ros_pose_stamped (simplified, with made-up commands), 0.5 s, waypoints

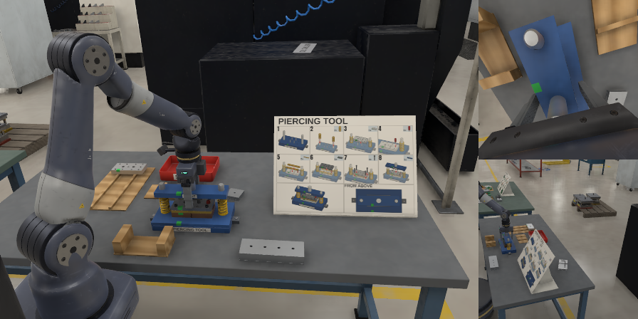R 417 -184 86, 0 0 -100, 100 2 0, 80. Base. Camera -494 -471 650, 89 14 -43, 13 -99 -4
pose: {position: {x: 0.4167, y: -0.1843, z: 0.0864}, orientation: {x: -0.699, y: -0.715, z: -0.002, w: 0.002}}
gripper: {position: 0.0800}
base: {forward: 0.0000, left: 0.0000, turn_left: 0.000}

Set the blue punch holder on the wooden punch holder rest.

pose: {position: {x: 0.4171, y: -0.1844, z: 0.0865}, orientation: {x: -0.700, y: -0.714, z: -0.002, w: 0.002}}
gripper: {position: 0.0439}
